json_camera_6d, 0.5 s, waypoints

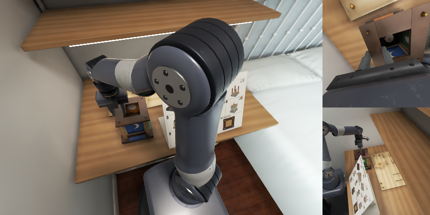R -187 19 592, 0 61 79, 97 -19 15, 35. Base. Camera 655, 0 -60 -80
{"arm": {"position": [-0.187, 0.019, 0.592], "rotation": [-0.237, -0.769, 0.594, 0.972, -0.186, 0.147], "gripper": 0.035}, "base": [0.000, 0.000, 0.000]}

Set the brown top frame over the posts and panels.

{"arm": {"position": [-0.187, 0.019, 0.592], "rotation": [-0.234, -0.764, 0.601, 0.972, -0.182, 0.148], "gripper": 0.048}, "base": [0.000, 0.000, 0.000]}
